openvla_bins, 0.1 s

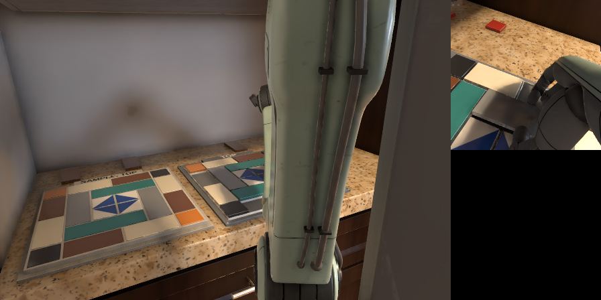R 166 54 809, -20 78 59, 90 -8 42, 26, tips 22 25 130, 22 86 131, 8 54 76, -14 52 68. Base. Camera 341, -3 -95 -32

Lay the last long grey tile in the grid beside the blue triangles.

128 130 129 128 128 128 23 128 128 128 128 128 128 128 128 128 128 128 128 128 128 128
